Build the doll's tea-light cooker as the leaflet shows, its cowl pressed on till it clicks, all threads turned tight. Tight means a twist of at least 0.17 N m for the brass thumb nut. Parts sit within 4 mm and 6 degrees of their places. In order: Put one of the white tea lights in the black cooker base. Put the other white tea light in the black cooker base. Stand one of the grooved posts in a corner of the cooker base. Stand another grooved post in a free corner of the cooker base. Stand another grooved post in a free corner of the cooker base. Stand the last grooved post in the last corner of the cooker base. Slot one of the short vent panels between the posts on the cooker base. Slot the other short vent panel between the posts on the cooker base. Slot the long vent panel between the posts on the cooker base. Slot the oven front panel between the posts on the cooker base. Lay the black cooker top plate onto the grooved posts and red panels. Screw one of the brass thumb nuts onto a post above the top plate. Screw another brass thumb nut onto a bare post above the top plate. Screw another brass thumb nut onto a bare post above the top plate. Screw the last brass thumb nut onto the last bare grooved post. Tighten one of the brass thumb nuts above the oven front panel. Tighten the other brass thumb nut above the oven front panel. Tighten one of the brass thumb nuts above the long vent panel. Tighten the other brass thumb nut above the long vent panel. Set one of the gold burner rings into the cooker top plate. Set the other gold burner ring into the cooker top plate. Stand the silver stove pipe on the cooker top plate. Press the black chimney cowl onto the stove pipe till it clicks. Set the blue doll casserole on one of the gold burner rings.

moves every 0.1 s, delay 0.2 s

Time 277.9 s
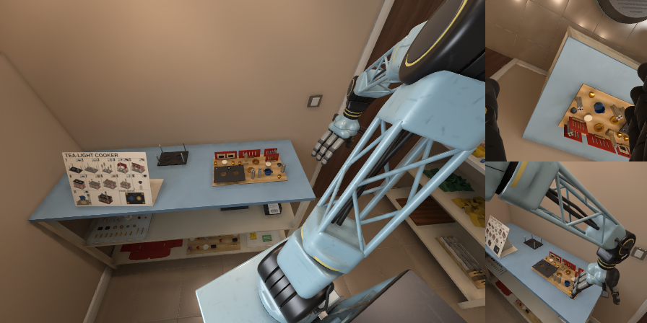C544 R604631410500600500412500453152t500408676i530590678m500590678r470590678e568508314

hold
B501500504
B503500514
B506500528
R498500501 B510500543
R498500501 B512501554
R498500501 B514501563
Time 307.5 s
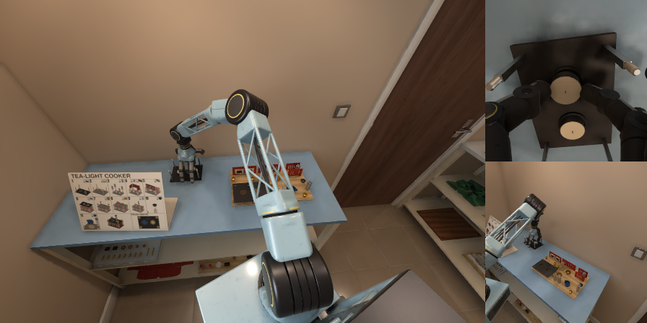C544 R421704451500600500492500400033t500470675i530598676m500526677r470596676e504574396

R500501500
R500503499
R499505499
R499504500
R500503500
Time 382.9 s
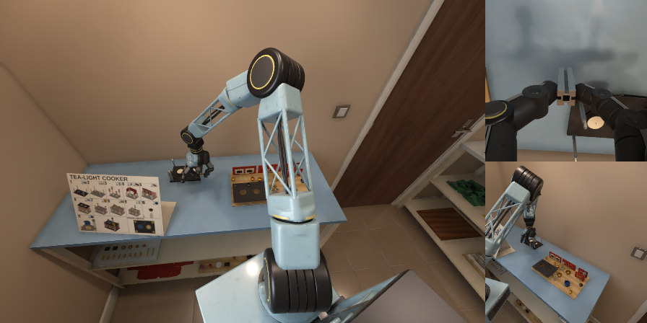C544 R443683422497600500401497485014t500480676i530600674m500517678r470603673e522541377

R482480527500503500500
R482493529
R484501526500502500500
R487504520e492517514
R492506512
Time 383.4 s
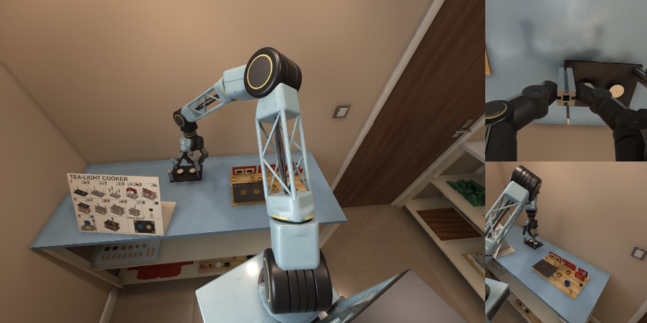C544 R436671434497600500401497490014t500480676i530598675m500517678r470603674e520540377

R496507506
R499505502
R500503501
hold
R500500500
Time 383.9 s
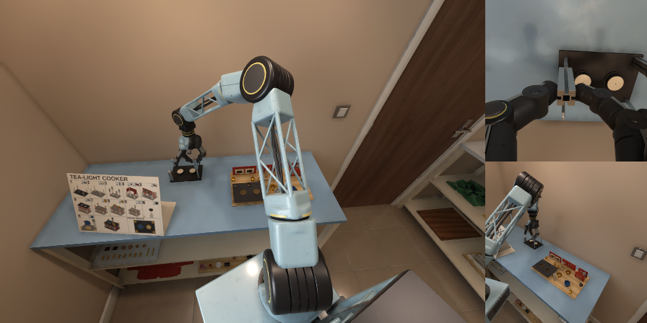C544 R433674439497600500400497491014t500480676i530598675m500517678r470603674e517546381

hold
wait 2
R499501500500501500500
R498501500
R498501500
hold
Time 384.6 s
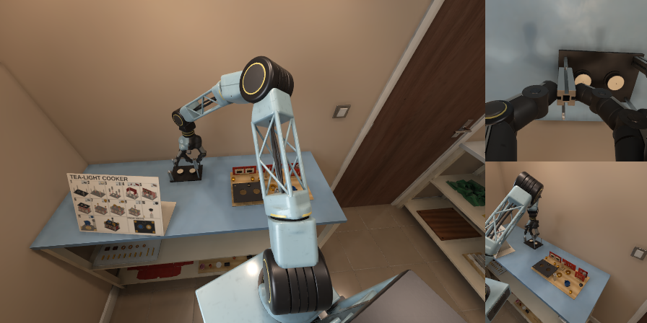C544 R432674439497600500400497492014t500480676i530598675m500517678r470603674e517546381

R501502500
R501504501
R500505501
R500505500
R500505499
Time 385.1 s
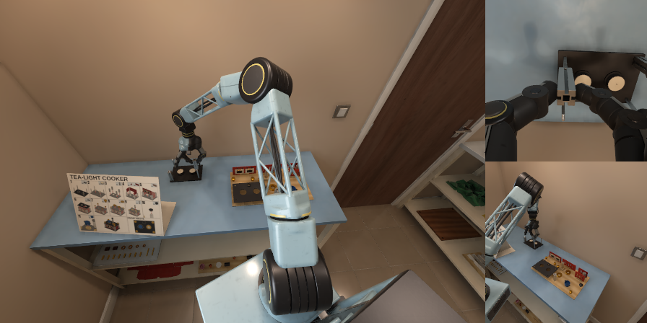C544 R432676439497600500400497492014t500480676i530598675m500517678r470603674e516547382

R500505500
R500506500
R500506500
R501505500
R501503500
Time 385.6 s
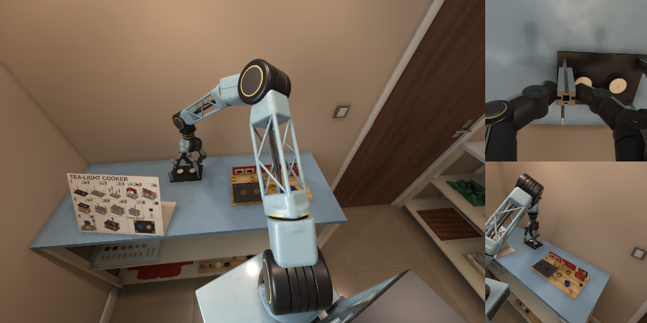C544 R432678439497600500400497492014t500480676i530598675m500517678r470603674e516548383

R500502500
hold
hold
R500505500
R500511500
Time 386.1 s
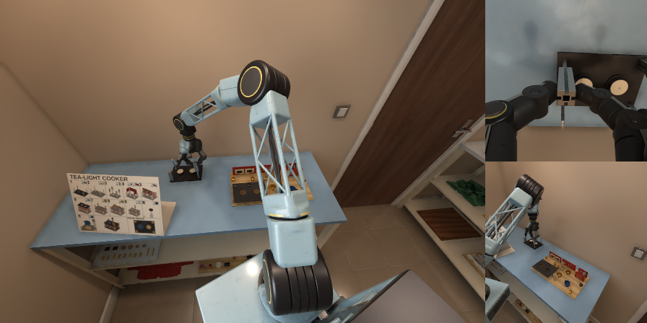C544 R432680439497600500400497492014t500480676i530598675m500517678r470603674e515549383

R500517500
R500520500
R500522499
R500522500
R501520500
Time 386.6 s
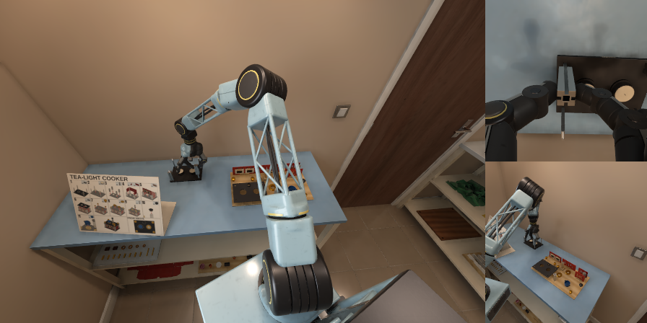C544 R432687439497600500400497492014t500480676i530598675m500517678r470603674e514552385

R500516500
R500511500
R500507500
hold
hold
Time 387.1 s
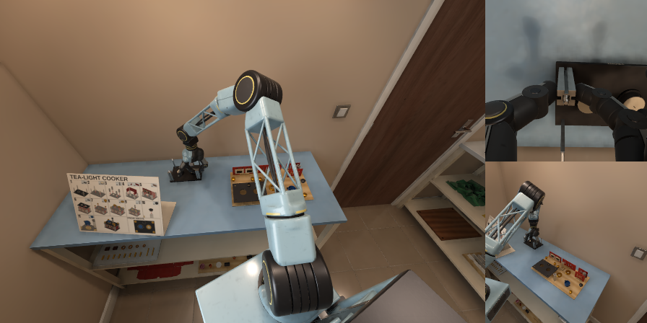C544 R432696439497600500400497492014t500480676i530598675m500517678r470603674e512557388

R500500500
hold
Rt500509497m500488496r500504498
Rt500503499m500496499r500502499
Rt500499500m500501500r500499500
Rr500498501
R500499500t500499500
R500494500t500499500m500501500r500497502
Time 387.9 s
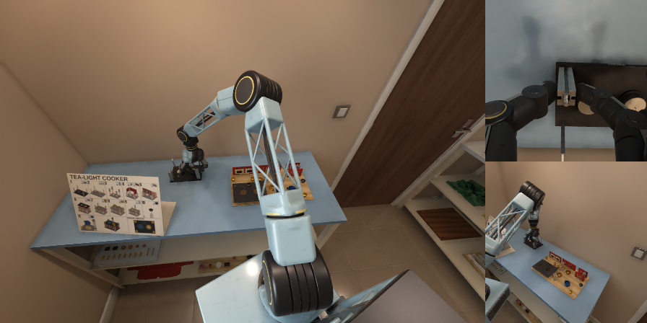C544 R432696439497600500400497492016t500479676i530598675m500518678r470605673e511557388

R500488500t500497500i500503498m500503500r500501500
R500479500t500493500i500511494m500506500r500510494e507491495
R500474500t500494500i500516490
R500474500t500497500i500515490r500515489
R500480500i500512491r500510493
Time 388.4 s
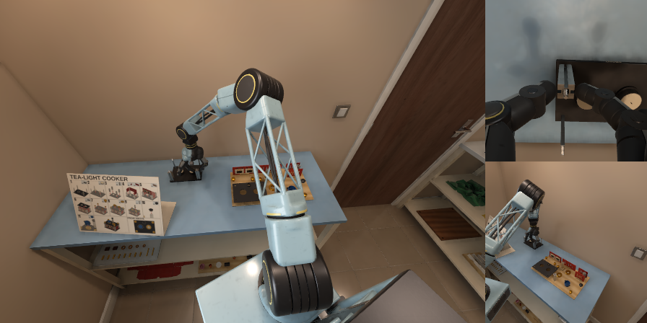C544 R432692439497600500400497492024t500475676i530602673m500522678r470604673e513555387

R500490500i500511491
R500496500i500508493r500510491
Rr500506495
Ri500503498r500507494
R501500499
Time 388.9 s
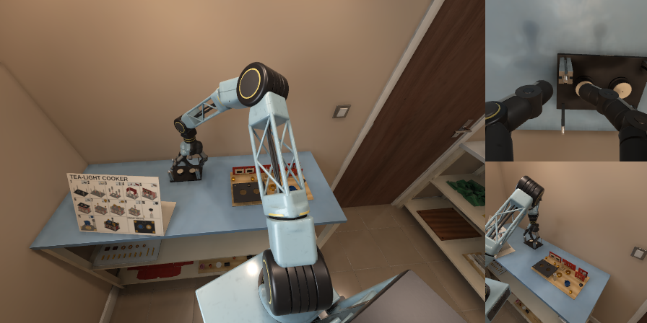C544 R432683439497600500400497492030t500472676i530622659m500526678r470618663e515551384

R508501498500501500500
R517500495500502500500
R528500492500503500500
R536500489500505500500
R544500487500506500500
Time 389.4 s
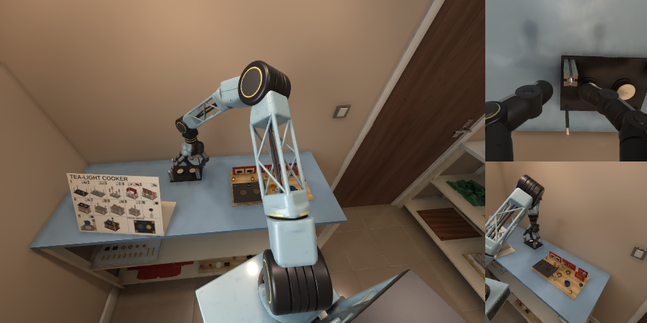C544 R434683438497600500400497492030t500472676i530625657m500526678r470625657e517549383

R549500485499507500500e530481486
R552500485499508500500e531481485
R553500485500508500500e529481483
R552500484500508499500
R552500483499509499500
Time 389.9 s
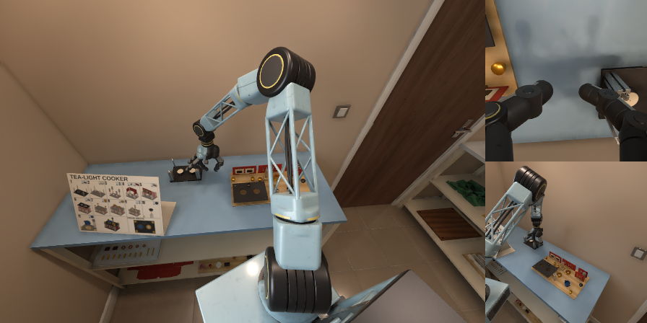C544 R458684431497600500400497504030t500472676i530625657m500526678r470625657e530539376

R552500484499509500500
R552500484499509500500
R552500484499509500500
R552500484500509499500
R552501485500509499500
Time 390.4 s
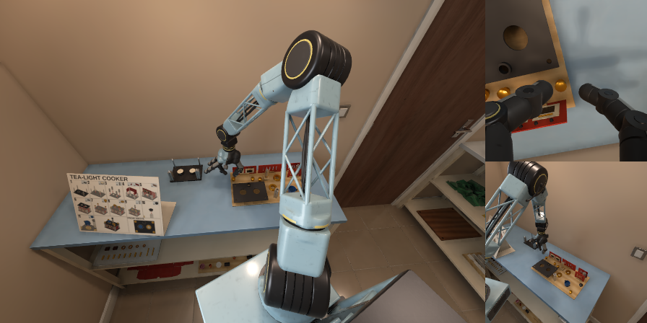C544 R485684423497600501402497520030t500472676i530625657m500526678r470625657e542530366

R551500484499509500500
R552500484499509500500e524491480
R552500484500509499500e523492480
R551500484500508499500e520492480
R549500485499507500500
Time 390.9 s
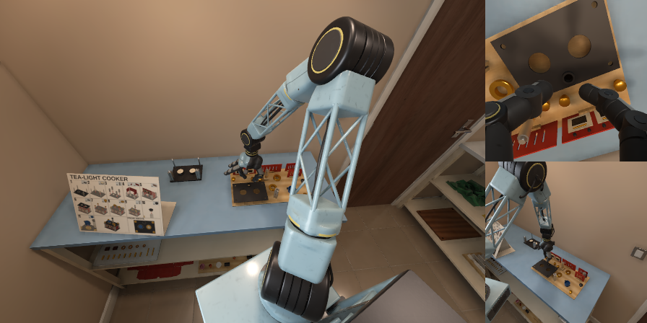C544 R509684416497600501406497534030t500472676i530625657m500526678r470625657e554523355

R545500486499506500500
R540500487500506499500
R532501490500504499500
R526500492500503499500
R520500494
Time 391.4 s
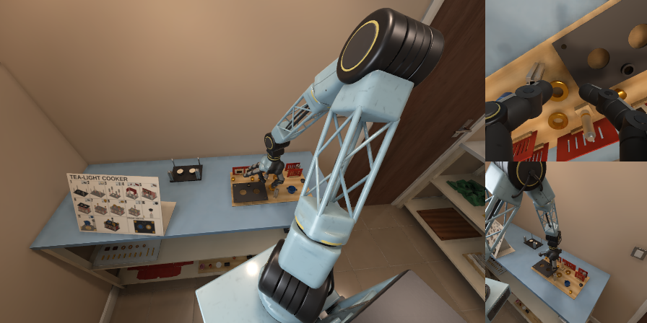C544 R536684407497600501412497547030t500472676i530625657m500526678r470625657e563519345

R514500496500502500500
R507500498
R503500499
hold
hold
